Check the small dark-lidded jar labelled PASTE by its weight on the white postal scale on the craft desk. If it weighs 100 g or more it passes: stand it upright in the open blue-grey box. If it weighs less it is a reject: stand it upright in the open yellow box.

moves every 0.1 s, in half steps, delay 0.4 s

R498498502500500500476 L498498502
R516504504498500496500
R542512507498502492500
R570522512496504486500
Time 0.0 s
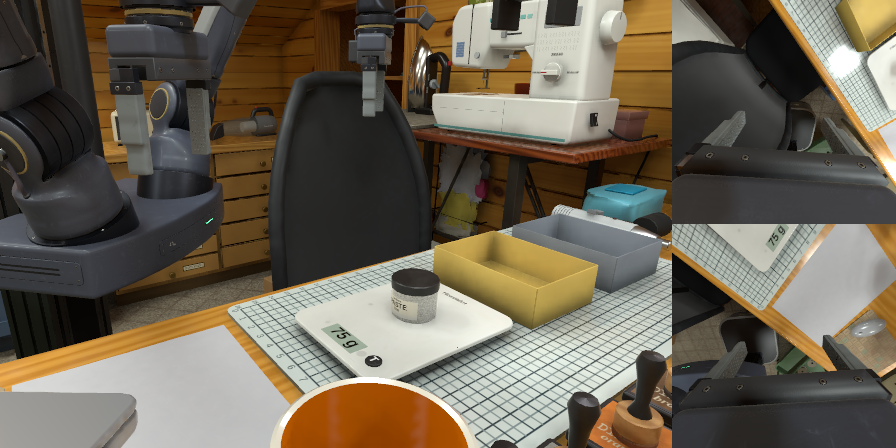C518 R459522374500600500479500402110e387440392 L519517468500600500479500402110e458445515

R590528516495504480500
R600532519493504476500
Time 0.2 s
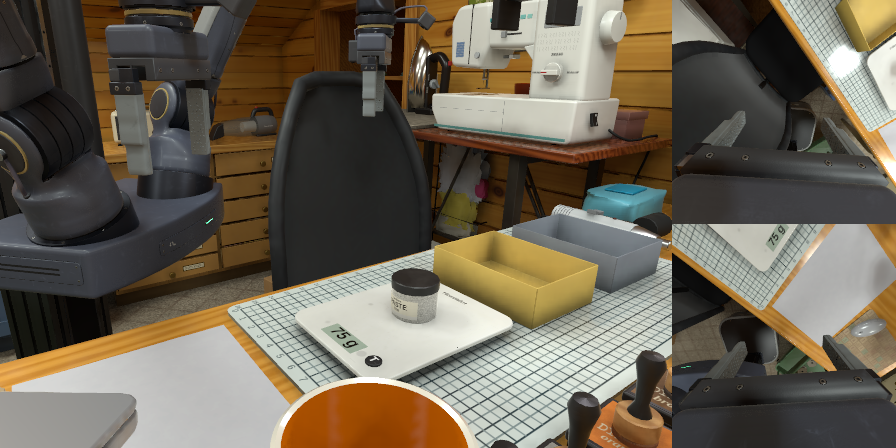C518 R460522374501600500479500402110e387440392 L519517468500600500479500402110e458445515

R608532519493506472500
R610532517491506470500
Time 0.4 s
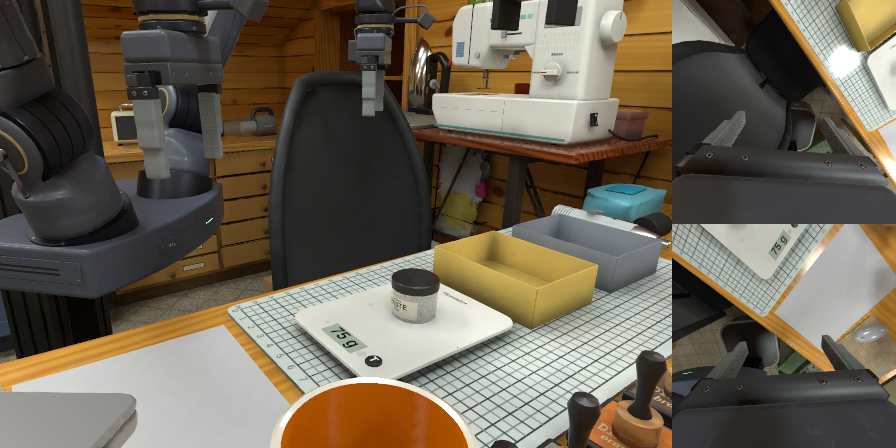C518 R467524375505600499478500402092e392440391 L519517468500600500479500402110e458445515

R608532515491506468500
R604538513493506468500
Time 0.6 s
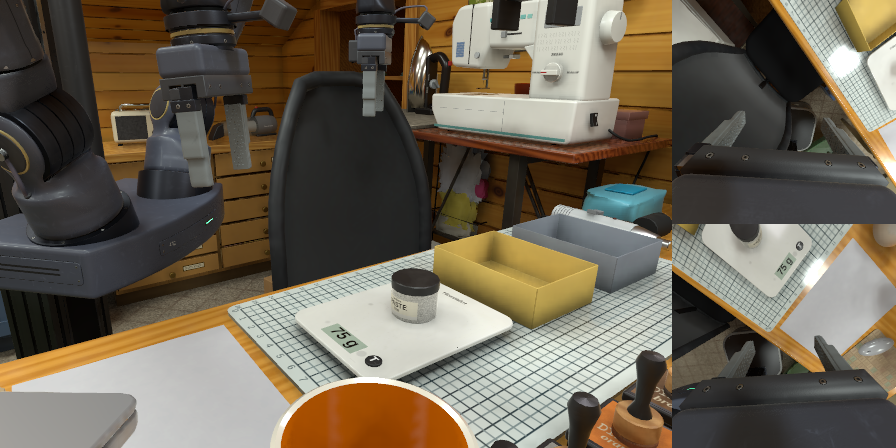C518 R474527376510599497477499403086e394440390 L519517468500600500479500402110e458445515

R602548509493506470500
R592556504493506474500
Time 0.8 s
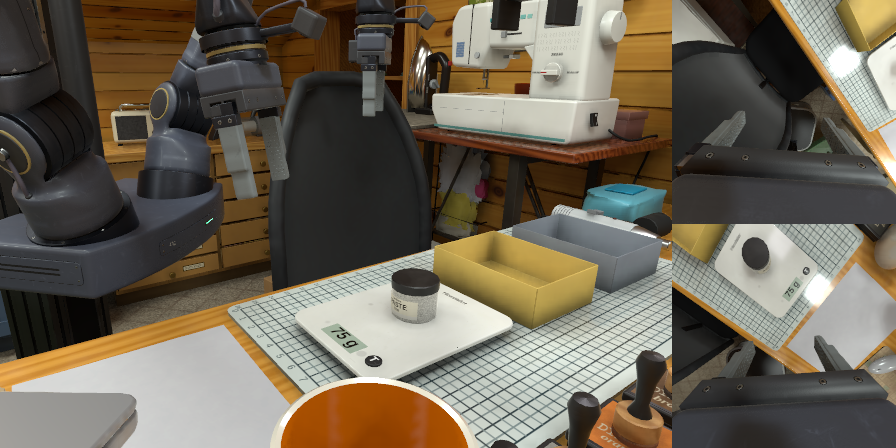C518 R488531378522597493474499403086e404441388 L519517469500600500479500402110e458445515

R582562498493506476500
R566562496494504482500
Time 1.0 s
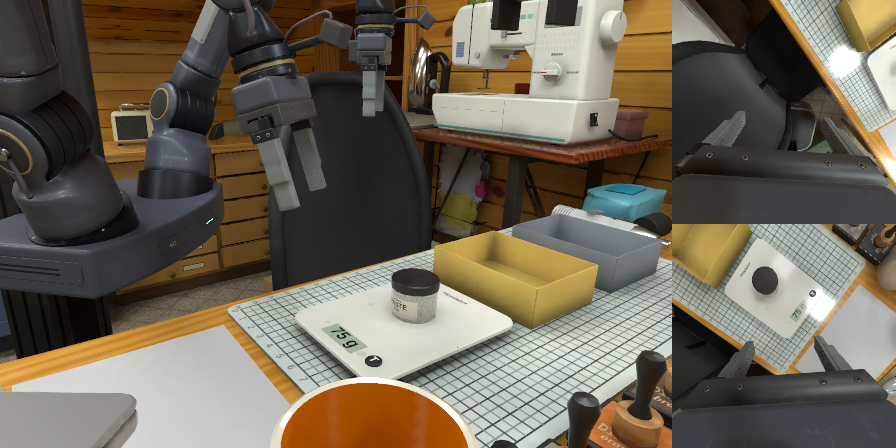C518 R499535379532594490472499404086e411443387 L519517469500600500479500402110e458445516

R546556493
R528540493498500496500
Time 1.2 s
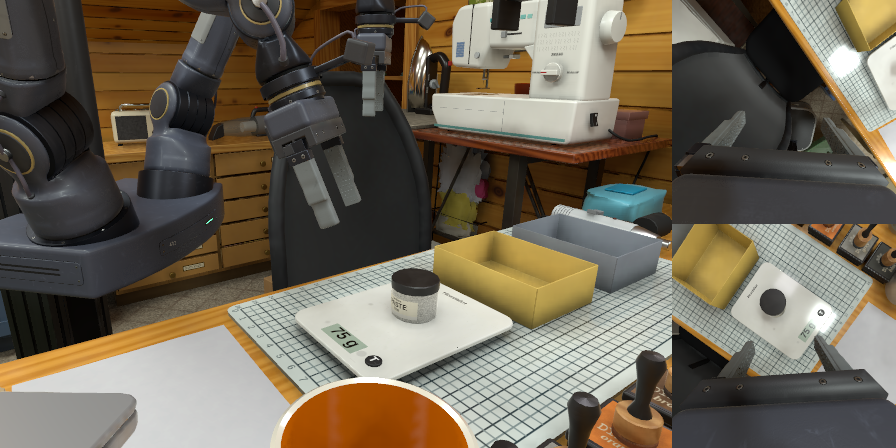C518 R509541380540591487470500405086e419445388 L519517469500600500479500402110e458445516

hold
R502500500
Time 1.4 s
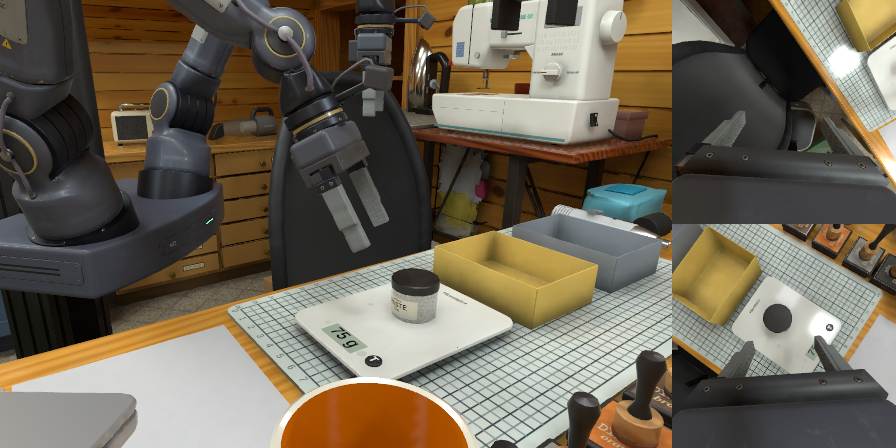C518 R516547379546588485469500405086e427447389 L519517469500600500479500402110e458445516

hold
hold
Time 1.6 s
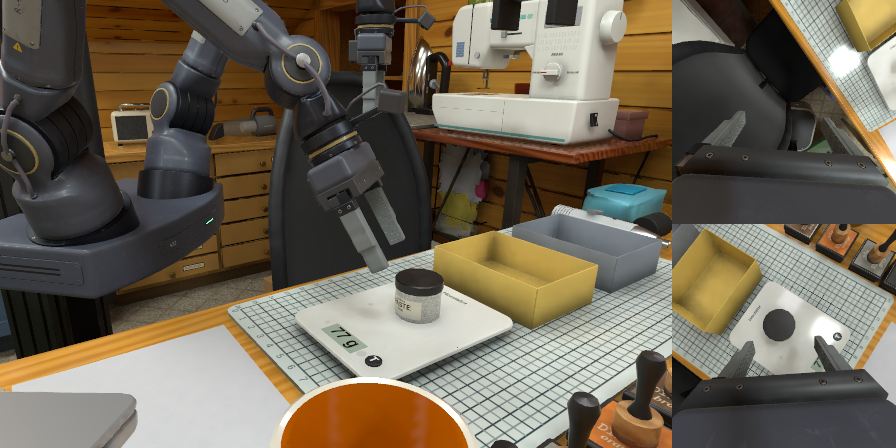C518 R519552379547587484469500405086e431449389 L519517469500600500479500402110e458445516

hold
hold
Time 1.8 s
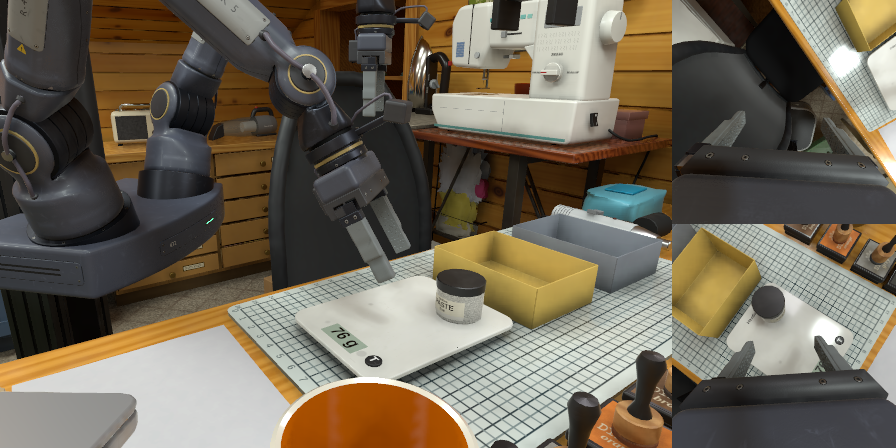C518 R520553378547587484469500405086e433450389 L519517469500600500479500402110e458445516

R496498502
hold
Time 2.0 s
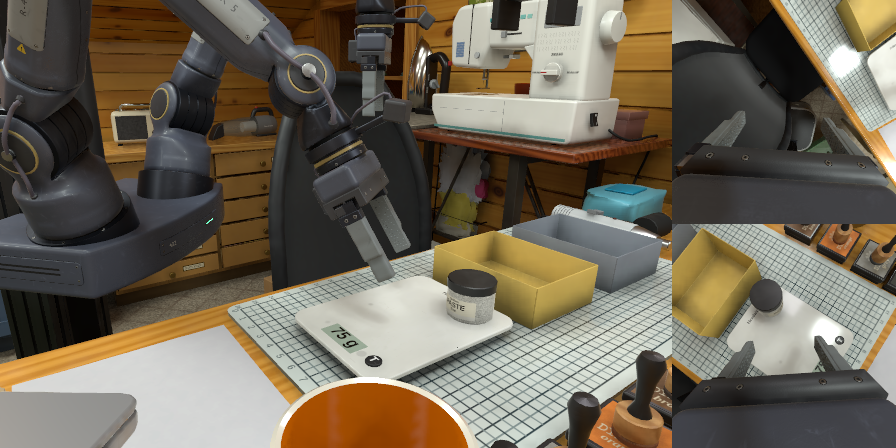C518 R520553379547587484469500405086e433450389 L519517469500600500479500402110e457445516

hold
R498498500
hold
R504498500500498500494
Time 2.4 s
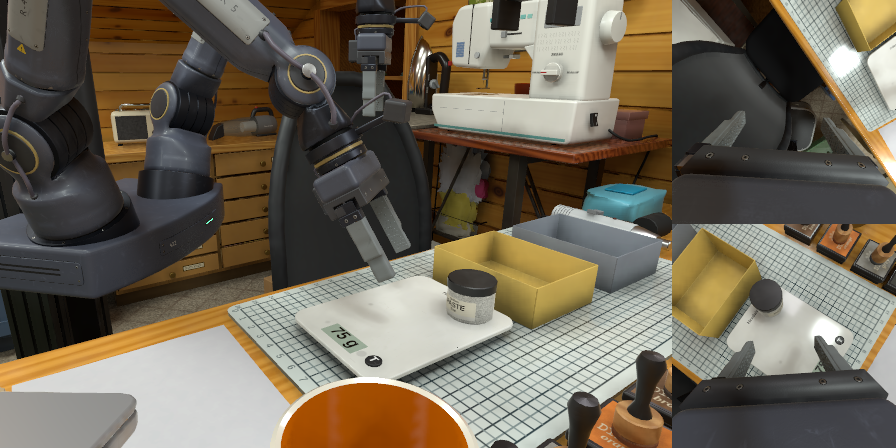C518 R520553379547587484469500405086e433450389 L519517469500600500479500402110e458445516

R526498501500492500500
R550498501500486500500
R568498500500480498500
R572500500500478498500
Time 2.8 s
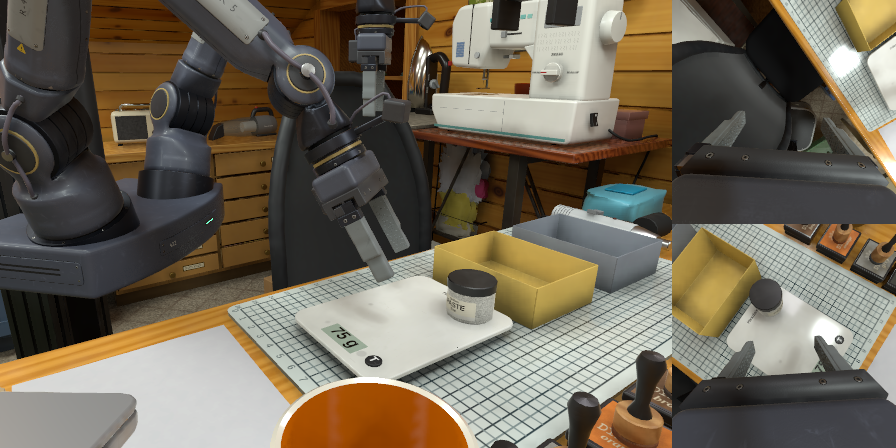C518 R520553379547587484469500405086e433450389 L519517469500600500479500402110e458445516

R570508498500480498500
R564520500500482498500
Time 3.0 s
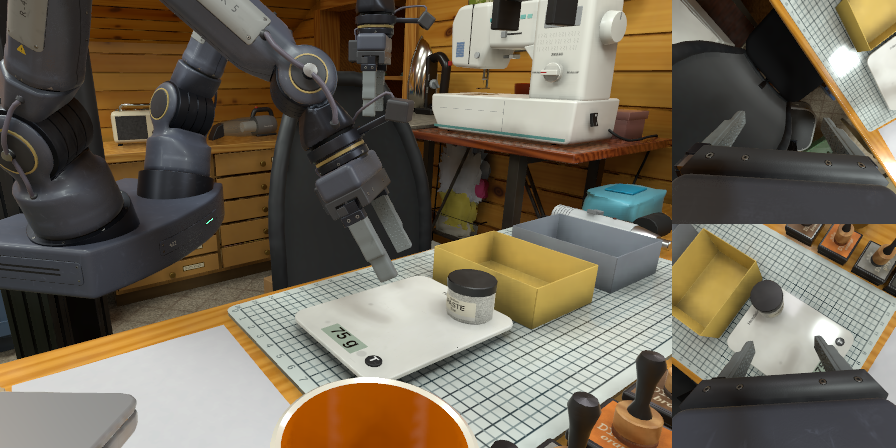C518 R523553379548587486472500404086e436452387 L519517469500600500479500402110e458445516

R550536497
R538546497
